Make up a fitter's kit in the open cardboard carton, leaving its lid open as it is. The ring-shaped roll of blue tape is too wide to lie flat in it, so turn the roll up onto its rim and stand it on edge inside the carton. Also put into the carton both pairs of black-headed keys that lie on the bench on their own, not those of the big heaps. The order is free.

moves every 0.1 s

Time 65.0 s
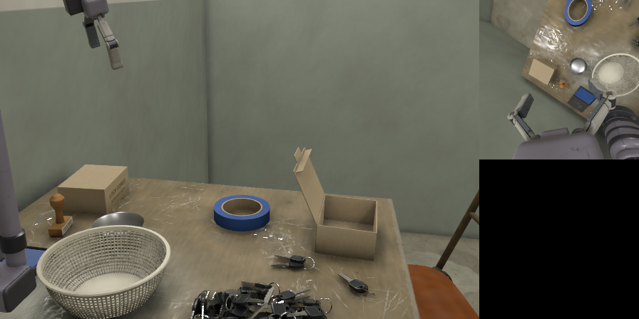C520 R446528442507595530553522418092

R500500500500500500460
R503504502498502499460
R508511504494505498460
R514517507491508496463
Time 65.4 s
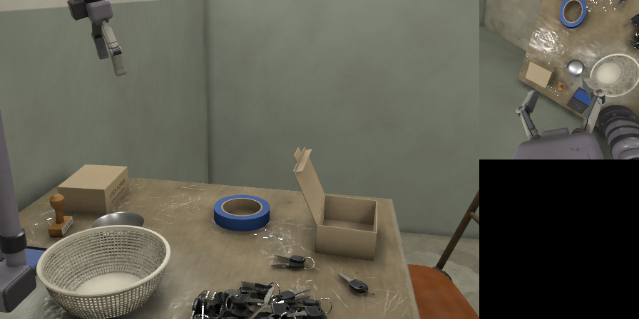C520 R448531443510597523549516414073

R517522509490511494500
R519525511490512492500
R520527511490513490500
R520530510492513489500
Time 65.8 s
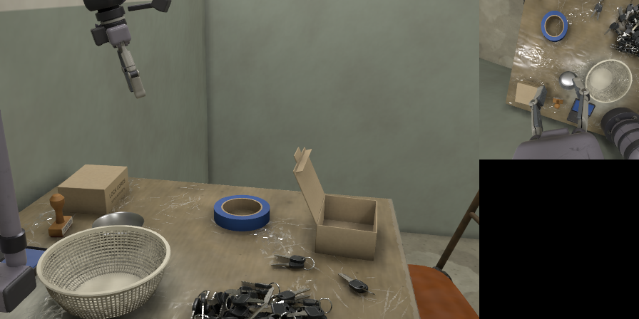C520 R457542447525597505534496406048

R520533510493512488500
R521536509495512487500
R521538508497512485500
R522540507499512485500
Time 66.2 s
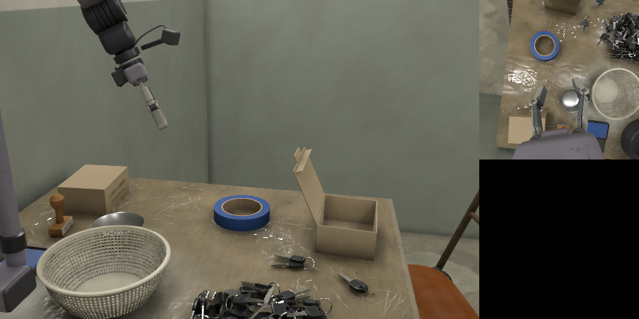C520 R466558451544590492514484402048

R524542506501511485500
R526543505503510485500
R528543503505510485500
R528540501508509487500
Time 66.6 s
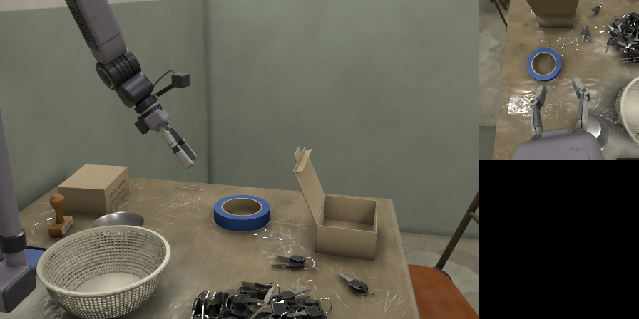C520 R477577452561579488496488401048

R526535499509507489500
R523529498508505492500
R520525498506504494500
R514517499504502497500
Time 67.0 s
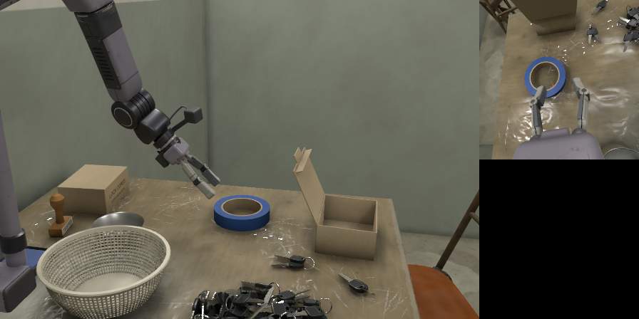C520 R487590451568572491488499401048

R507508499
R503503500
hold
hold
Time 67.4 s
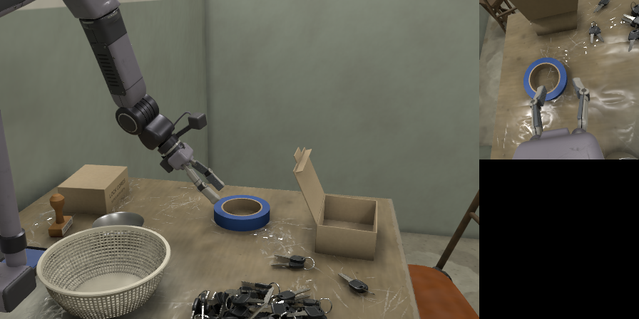C520 R488591451568572492489500401048

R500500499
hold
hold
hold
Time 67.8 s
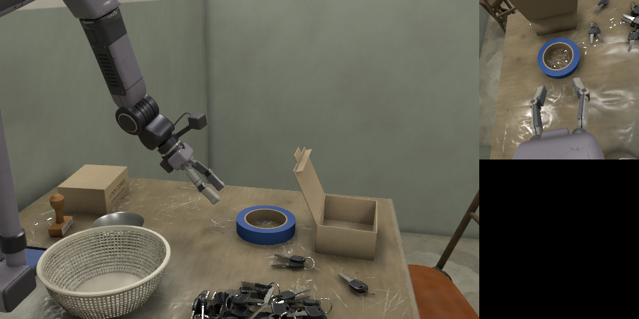C520 R488591451568572492489500401048

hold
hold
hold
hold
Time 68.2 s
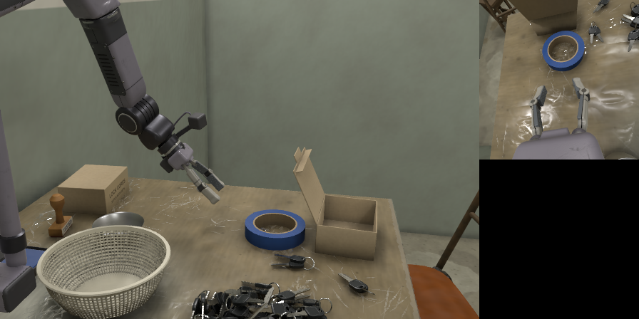C520 R488591451568573492489500401048

hold
hold
R502497496501505499500
R504494492501510499500
R506494490500511499500
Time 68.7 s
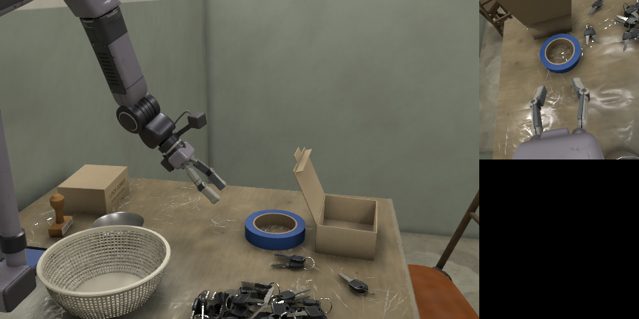C520 R489590449568572488481501402048

R507496488499511499500
R510502488499509500500
R512508490500506501500
R509508494500503501500
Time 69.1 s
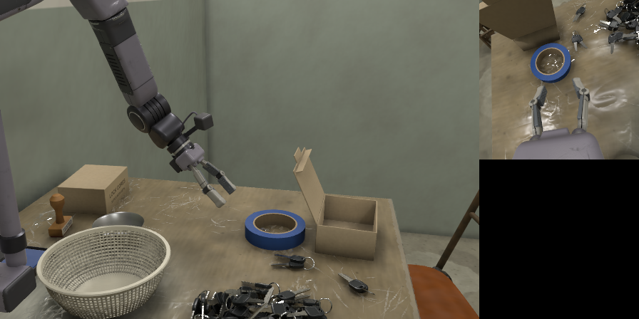C520 R493590445566572478469500405048

R504504498
R502501500
R501501500
hold
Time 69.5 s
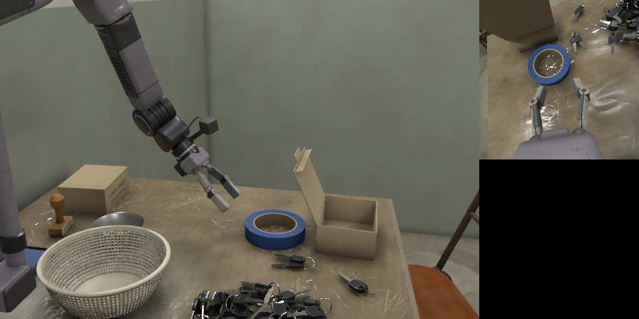C520 R494592444566572478468500405048

hold
hold
R506494492500503499500
R512490484500506499500
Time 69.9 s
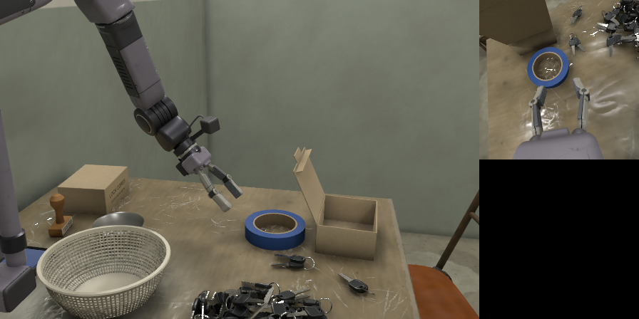C520 R496590442566572476465500406048

R515496483500505500500
R514505486500503500500
R509507491500502500500
R505504497
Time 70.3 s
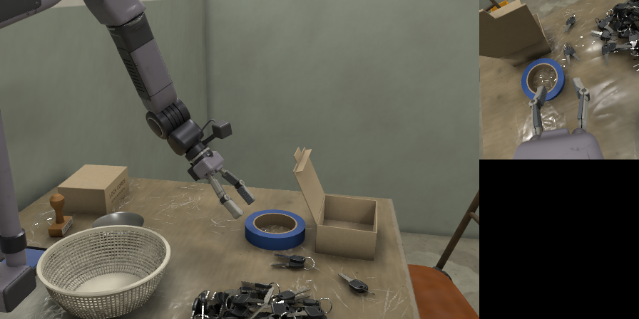C520 R501591437564572473461500408048

R502502499
hold
R500501500
hold
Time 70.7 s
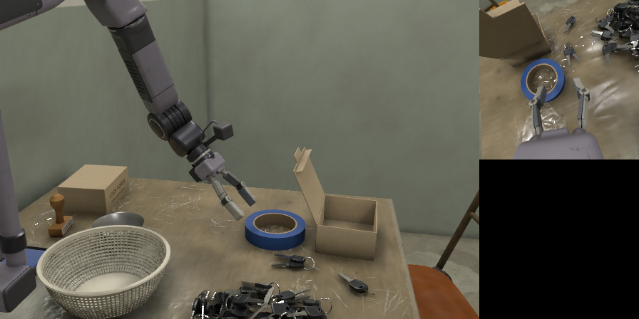C520 R501592437564572473461500408048

hold
hold
R507507497
R515515494
R517519493
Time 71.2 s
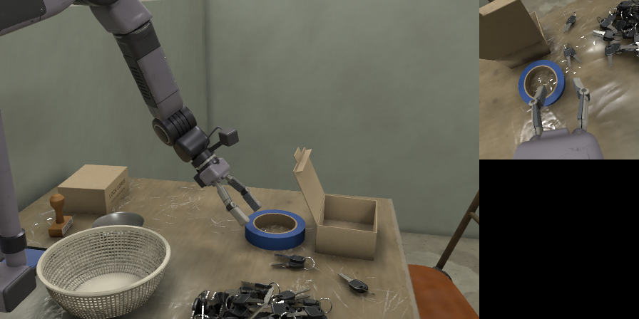C520 R504595435564572473461500408048

R515519494
R513516495
R511513496
R509511496
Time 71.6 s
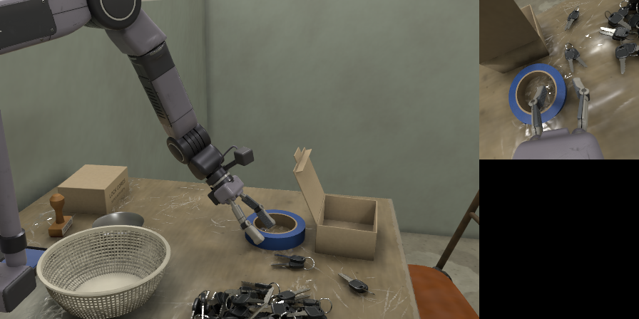C520 R510602433564572473461500408048

R506508497
R503504499
hold
hold
R500500500500500500460
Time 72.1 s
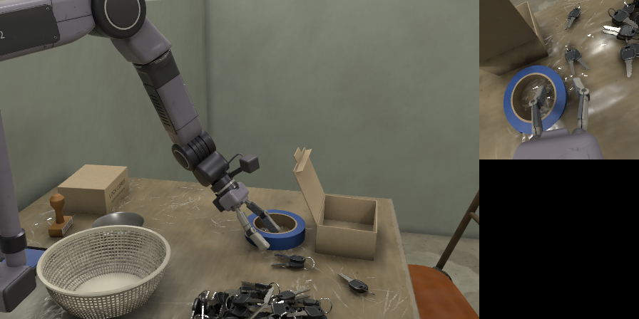C520 R512604432564572473461500408048

R500500500500500500460
R500500500500500500460
R500500500500500500460
R500500500500500500464
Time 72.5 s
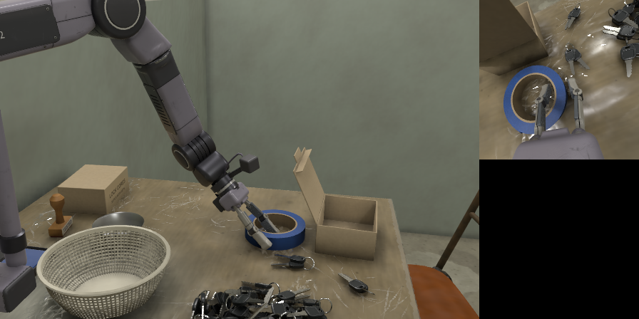C520 R512604432564572473461500408028

hold
hold
hold
R499498501
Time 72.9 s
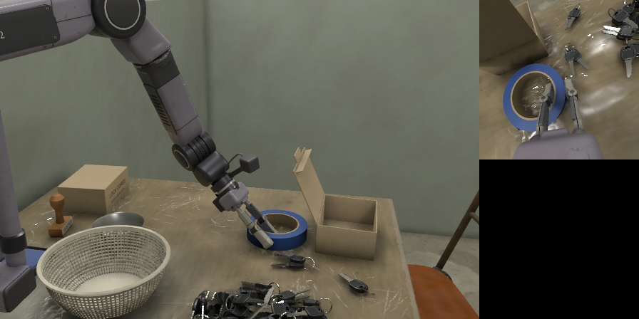C520 R512604432564572473461500408019

R492489502
R484477503
R479467505502501500500
R477462505504503501500
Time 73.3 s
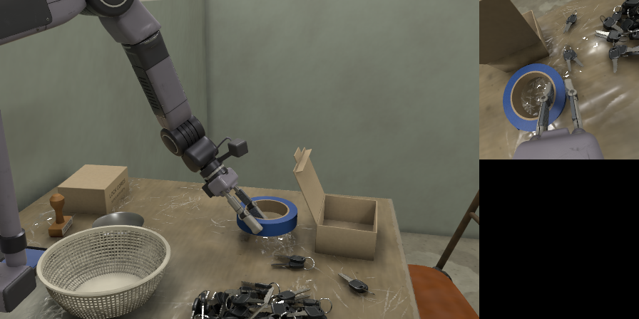C520 R506596433564572473461501408019

R481465504509505502500
R486471503514507503500
R490475502515508504500
R492477502515508504500
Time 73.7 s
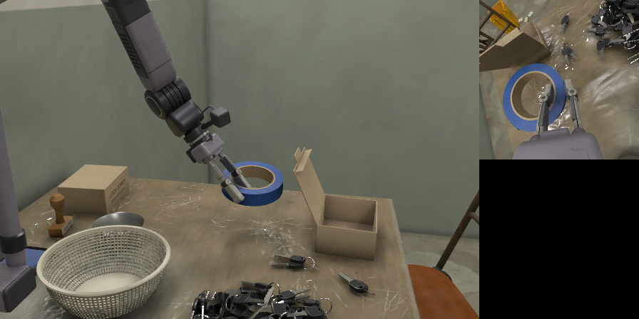C520 R499582435559578481452515414019

R493479502516508503500
R494481501516508503500
R496482501515508504500
R499483501515508504500
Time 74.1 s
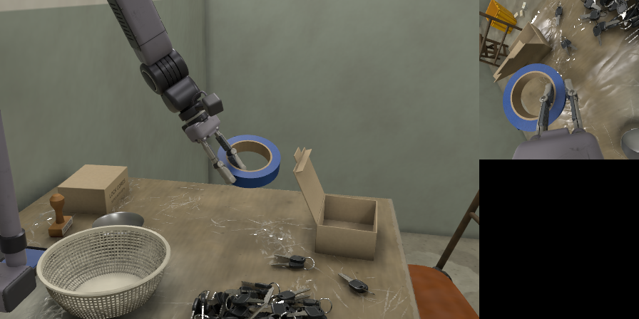C520 R496574436553584493441531426019

R501484500515509504500
R501485500515509504500
R503486501515508503500
R504487501516508503500
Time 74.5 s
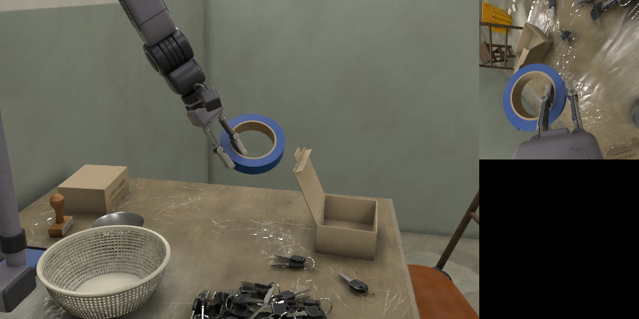C520 R497567436549587506430543443019

R505487500515509504500
R506488500515509504500
R508489501515509504500
R508489501515508504500
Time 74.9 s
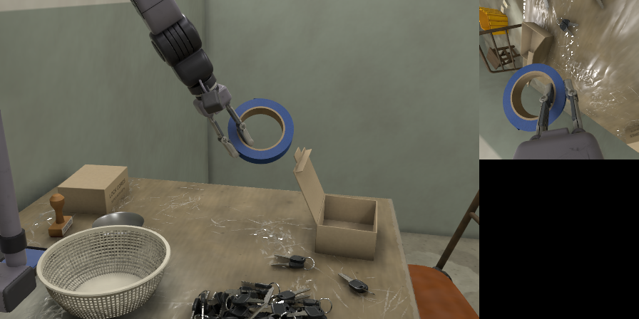C520 R499562436546587520421550464019

R509490500515508504500
R510490500515509504500
R511490500515510504500
R512491500516509504500
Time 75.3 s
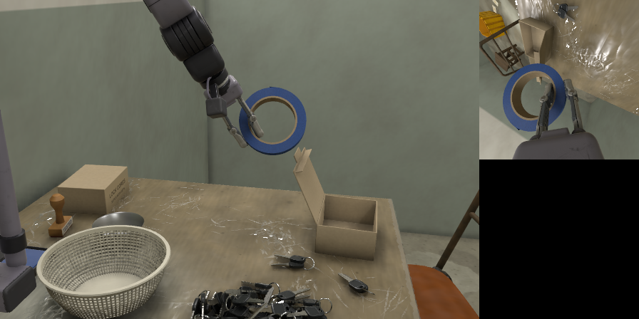C520 R504558436544583533415550487019

R513492501516509505500
R513493500516509505500
R513493500516509505500
R514493500515510505500
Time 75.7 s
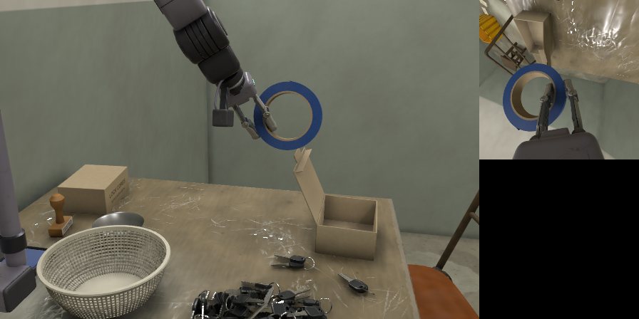C520 R509555436544577547411544511019

R515494500515510505500
R515495500516509505500
R515496500516509506500
R514496500516509506500
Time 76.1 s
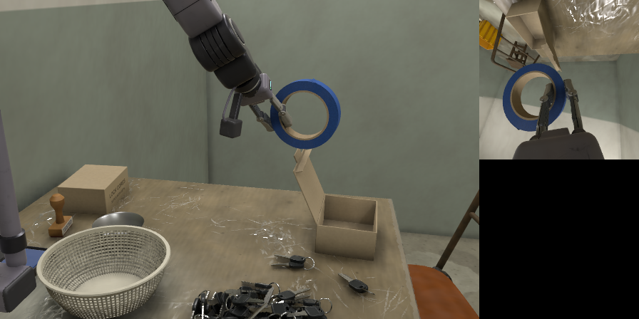C520 R516553436546568557411531533019

R515497500515509506500
R515498500515509506500
R515498500516509506500
R515498500516509506500
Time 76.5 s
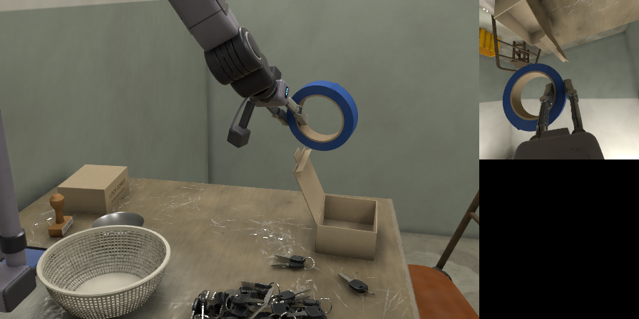C520 R522552436548558566415513551019

R515499500515509506500
R515500499515509507500
R514501500516509507500
R514501500516508507500
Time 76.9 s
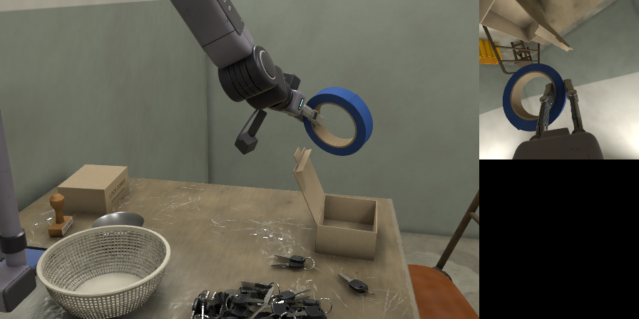C520 R529552436553547571423491563019

R514501500515508507500
R514502500515508508500
R513502501515508508500
R513502501515508508500
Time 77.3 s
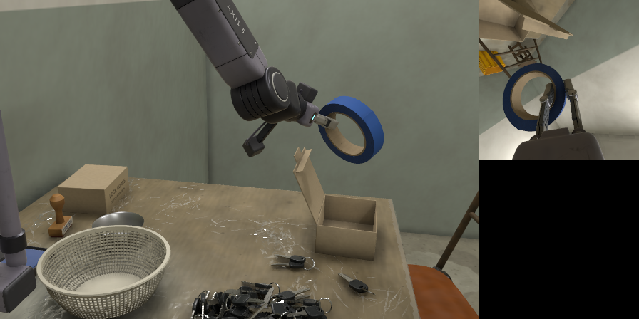C520 R535553436557536574433468567019

R512503500515508508500
R512503500516507508500
R511505501516507509500
R511505501515507509500
